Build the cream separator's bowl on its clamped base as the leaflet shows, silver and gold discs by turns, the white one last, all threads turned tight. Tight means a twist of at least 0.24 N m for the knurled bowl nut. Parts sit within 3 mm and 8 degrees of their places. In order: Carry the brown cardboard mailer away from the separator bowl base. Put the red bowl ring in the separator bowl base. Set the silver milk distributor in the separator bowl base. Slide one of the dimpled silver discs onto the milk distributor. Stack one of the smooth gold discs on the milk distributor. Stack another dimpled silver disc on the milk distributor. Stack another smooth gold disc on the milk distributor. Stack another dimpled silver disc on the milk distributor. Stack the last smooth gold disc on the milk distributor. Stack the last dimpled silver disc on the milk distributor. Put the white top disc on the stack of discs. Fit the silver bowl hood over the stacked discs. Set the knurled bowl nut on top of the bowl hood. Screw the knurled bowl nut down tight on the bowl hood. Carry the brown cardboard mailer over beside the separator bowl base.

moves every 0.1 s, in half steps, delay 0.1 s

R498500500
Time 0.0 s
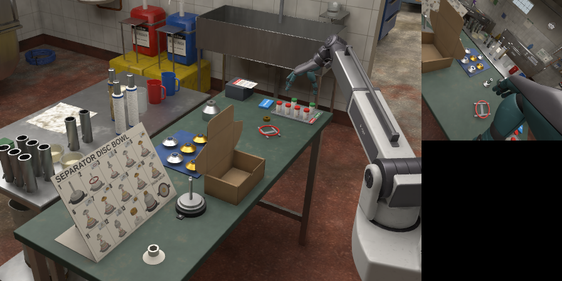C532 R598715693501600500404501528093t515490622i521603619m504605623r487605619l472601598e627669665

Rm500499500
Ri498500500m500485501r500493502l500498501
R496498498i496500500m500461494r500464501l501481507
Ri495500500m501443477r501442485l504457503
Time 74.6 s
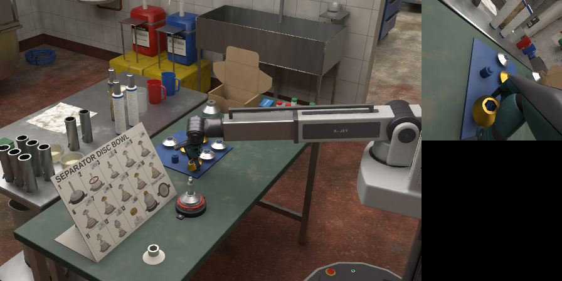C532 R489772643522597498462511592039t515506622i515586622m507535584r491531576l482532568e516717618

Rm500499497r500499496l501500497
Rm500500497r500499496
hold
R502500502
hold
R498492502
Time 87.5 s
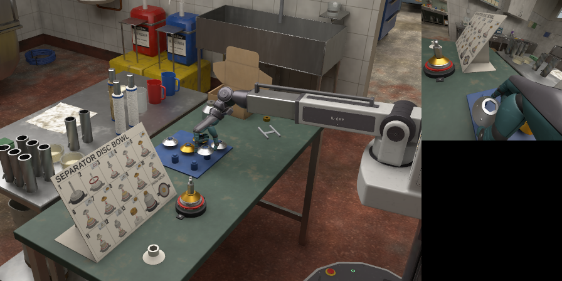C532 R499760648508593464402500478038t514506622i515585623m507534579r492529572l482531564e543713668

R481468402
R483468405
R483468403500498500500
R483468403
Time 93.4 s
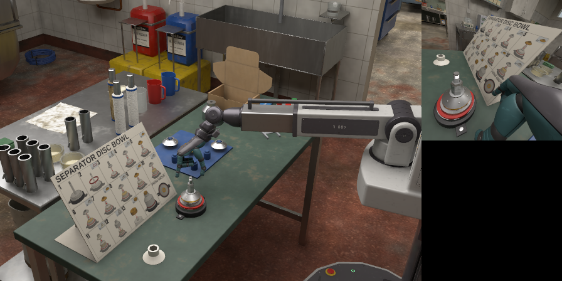C532 R485759606507593463402500482049t515501622i515593621m507536586r491531578l482533570e533712628

R493504604500504500500
R493506604500506500500
R493506604
R493506604502504500500
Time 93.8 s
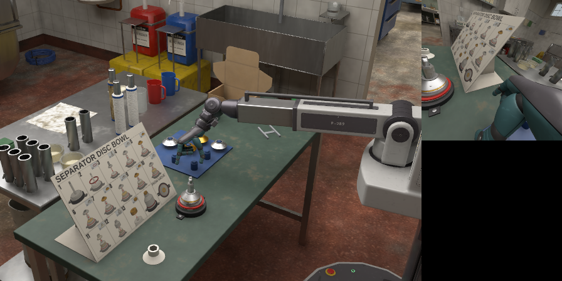C532 R484760628505592462401500486049t515501622i515593621m507536586r491531578l482533570e532713647

R493506604502506500500
R495504602
R495504604500504500500
R493504600500506500500
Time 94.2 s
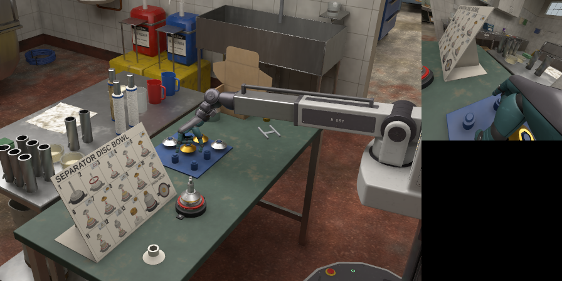C532 R483762653504593462401500489049t515501622i515593621m507536586r491531578l482533570e530714666

R494506590
R494504582502504500500
R496504562
R497502542500502500500
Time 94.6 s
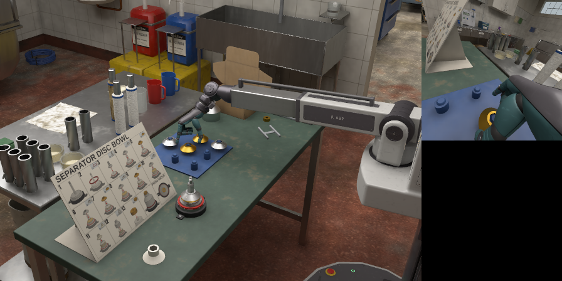C532 R482763672503593463400500492049t515501622i515593621m507536586r491531578l482533570e529715683

R498500522
hold
R500500500
hold
hold
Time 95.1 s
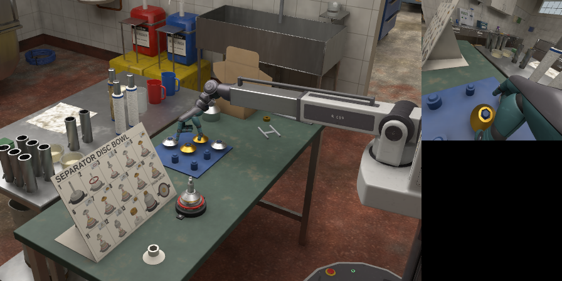C532 R481763676503593462400500493049t515501622i515593621m507536586r491531578l482533570e528715688

R500500500
R500500498
R500502498
hold
R500500500
hold
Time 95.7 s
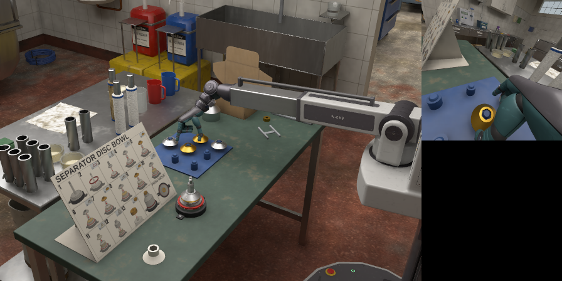C532 R481763676503593462400500493049t515501622i515593621m507536586r491531578l482533570e529715687

hold
R500524502500502500500
R502548502
R502550500
R500538500
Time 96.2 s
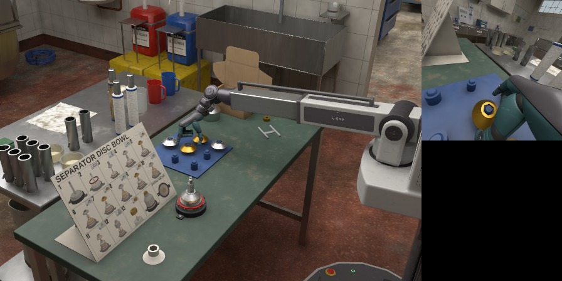C532 R482770676502593462400500494049t515501622i515593621m507536586r491531578l482533570e529720687

R500522500
hold
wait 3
R498500502t500503500i500497501
Rt500505500i500495501
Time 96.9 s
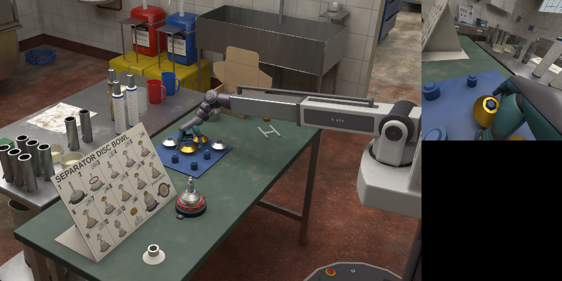C532 R482774676502593462400500494049t515501622i515593621m507536586r491531578l482533570e529724687

Ri500495501
Rt500504500i500495501
Ri500496501
Rt500502500
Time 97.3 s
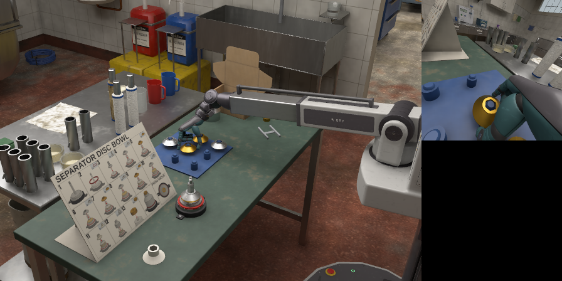C532 R481774676502593462400500494042t515505622i515589622m507536586r491531578l482533570e529725687

Rt500499500i500497500
Rt500503500i500495501m500499498r500499497l501499499
Rm500499496r501499496l501499497
Rt500507500i500494501m500498496l501499496
Rm500499496r500499496
Rt500506500m500499496r500499496l501500498
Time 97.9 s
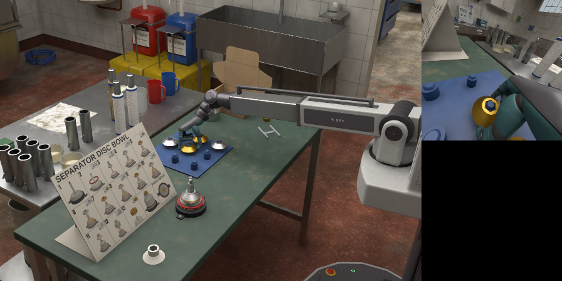C532 R481774676502593462400500494039t515505622i515585623m507535583r492531576l482532567e529725687

Rr500499496
Rl501500499
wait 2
R500484498
R501454490
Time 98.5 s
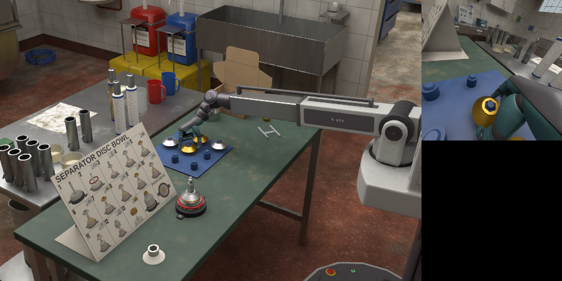C532 R481773676502593462400500494038t515506622i515584623m507534579r492529572l483531564e529725687

R498438466
R497444430500496500500
R495456405
R494464393500496500500
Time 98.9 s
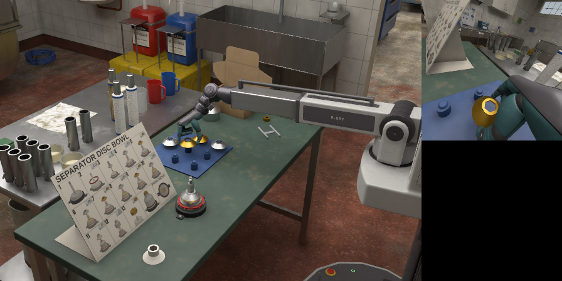C532 R481762665503593463400500492038t515505622i515584623m507534579r492529572l483531564e529715680

R494466393500496500500
R495468393498496500500
R499470394498496500500
R501470394498494500500
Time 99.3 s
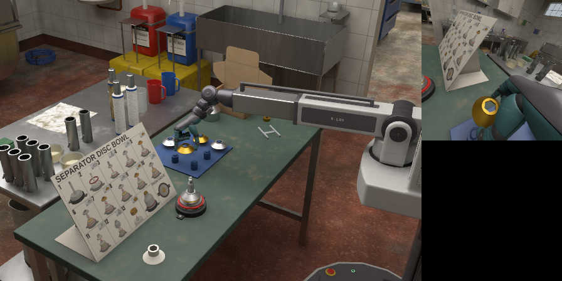C532 R480754641504593463401500490038t515505622i515584623m507534579r492529572l483531564e528708660

R503472394
R507476394500496500500
R514478393500496500500
R518478393498496500500
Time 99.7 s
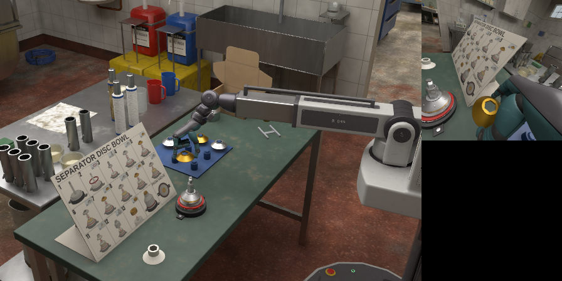C532 R481749617505593464401500486038t515505622i515584623m507534579r492529572l483531564e529703640

R520480393498496500500
R520482393498496500500
R519494399498496500500
R518516413498494500500
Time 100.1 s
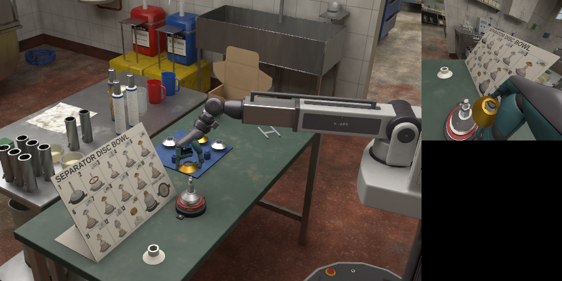C532 R485745593506593463401500484038t515505622i515584623m507534579r492529572l483531564e532700620

R512536439
R506548472
R502540498500498500500
R500520504
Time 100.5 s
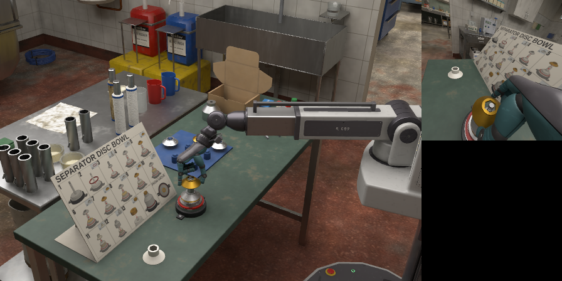C532 R487753582507593463402500481038t515505622i515584623m507534579r492529572l483531564e534705609

hold
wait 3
R500498504
R500498506
hold
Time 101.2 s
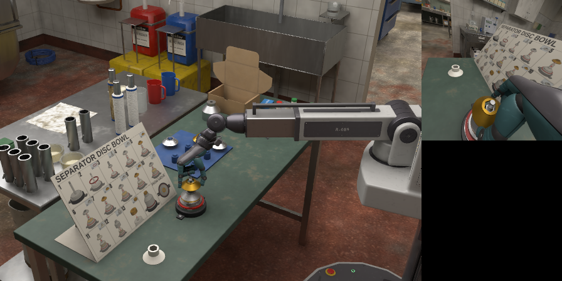C532 R487754583507593464402500480038t515505622i515584623m507534579r492529572l483531564e534707609

hold
R500498502
hold
R500500502
R498502504
R498504504
R500506502
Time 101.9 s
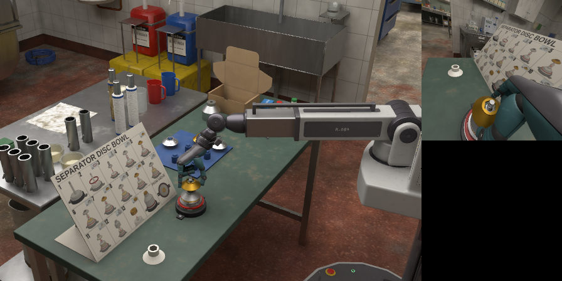C532 R487754583507593464402500480038t515505622i515584623m507534579r492529572l483531564e534707609

R500506502
R500508502
R500508502
R500510502
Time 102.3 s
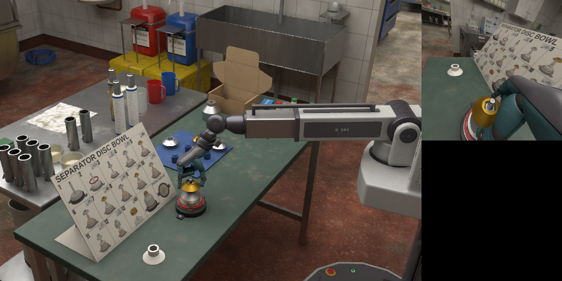C532 R486756583507593464402500480038t515505622i515584623m507534579r492529572l483531564e534709609

R500520504
R500532504
R500534502
R500526502
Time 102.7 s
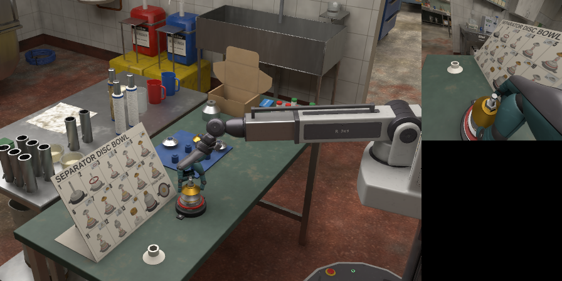C532 R486760583507593463402500480038t515505622i515584623m507534579r492529572l483531564e534712609

R500516502
hold
hold
hold
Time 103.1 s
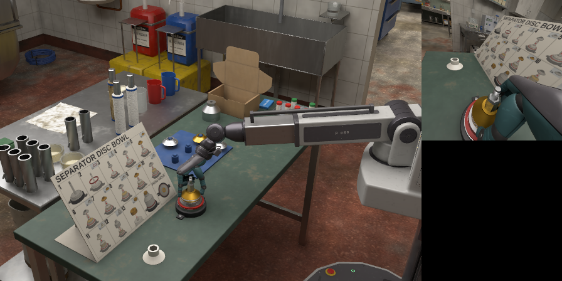C532 R486764583508593464402500480038t515505622i515584623m507534579r492529572l483531564e534716609

Rt501503500i500498500
Rt500501500i500501500r500500501
Rt500499500r500500501
Rr500500499
Rt500499500i500501500r500500499
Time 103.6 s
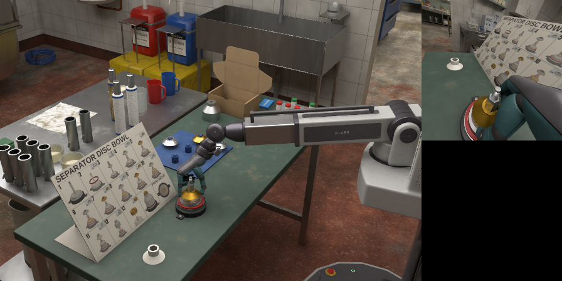C532 R486764583507593464402500480040t515505622i515586623m507534579r492529572l483531564e534716609

Rt500498500
Rt500495500i500505499
Ri500507499m500501504r500501503l500500502
Rt500498500m500502506l499501505
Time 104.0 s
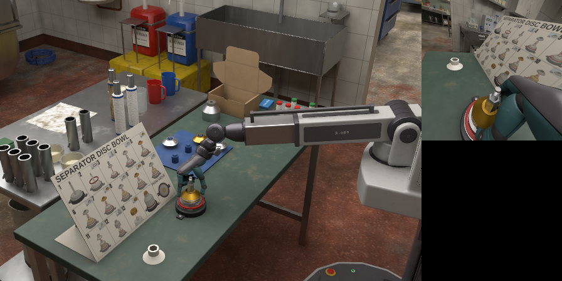C532 R486764583507593464402500480042t515503622i515586623m507534579r492529572l483531564e534716609

Rt500501500m499502506r499501503l499501506
R501486510r499501503l500500504
R505462520i500501500m500501502l500501502
R513458547l500501502
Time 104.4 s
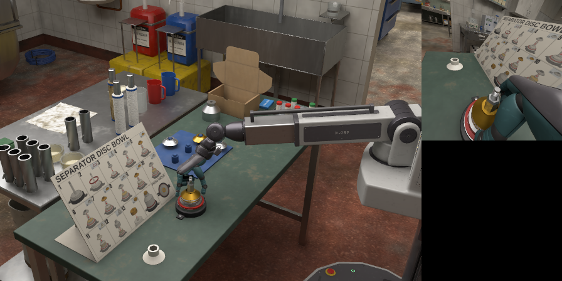C532 R486764583507593464402500480049t515500622i515593621m506535585r492531576l482532568e534715610

R522478582500498500500
R527496606498496500500m500500501
R528506612498496500500
R526508610
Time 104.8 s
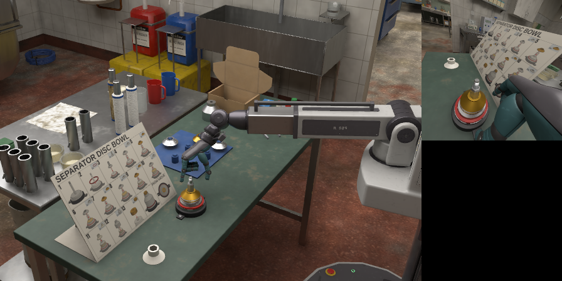C532 R491758599508593463402500479049t515501622i515594621m507536586r491531578l482532570e538710623

R526506610502498500500
R528506610502496500500
R528508610
R528508610500498498500
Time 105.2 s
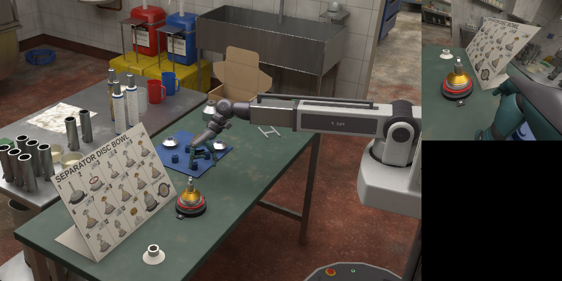C532 R497759623508593464403499477049t515501622i515594621m506536587r491531578l482532570e543712643

R526506608500496498500
R526506610
R526508608502498500500
R528508610502498500500
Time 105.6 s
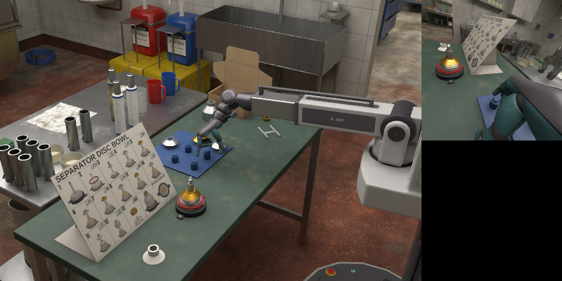C532 R504761646509593463403500475049t515501622i515594621m506536587r491531578l482532570e547713664

R528508610500496498500
R527508606
R523506594500498500500
R520504580502498500500
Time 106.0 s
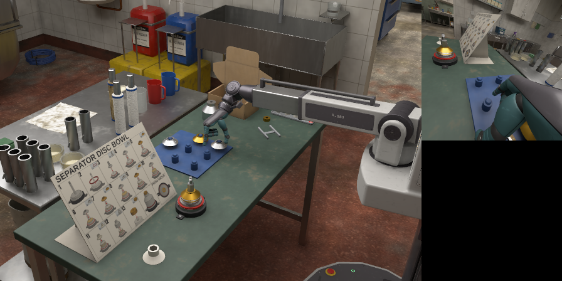C532 R510762667510593463404500473049t515501622i515594621m506536587r491531578l482532570e551715685

R514504557
R508502535
hold
R500500502
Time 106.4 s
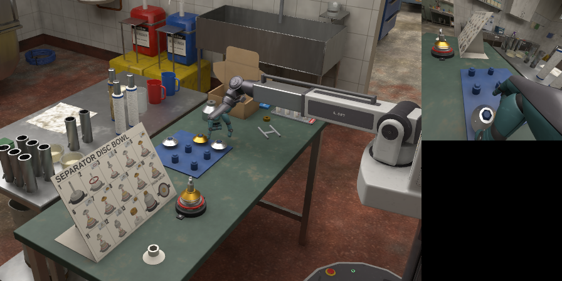C532 R514763682510593464404500472049t515501622i515594621m506536587r491531578l482532570e553715696

hold
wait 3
R498502500
R498502498
hold
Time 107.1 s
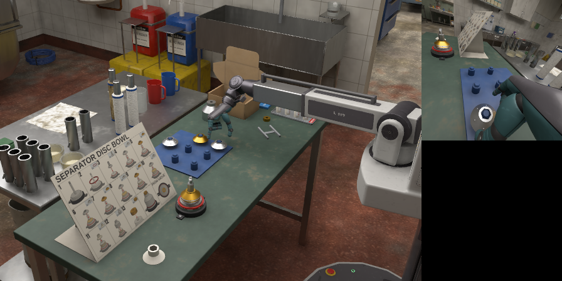C532 R514763683510593464404500472049t515501622i515594621m506536587r491531578l482532570e553715697

hold
hold
R500524500
R502548500
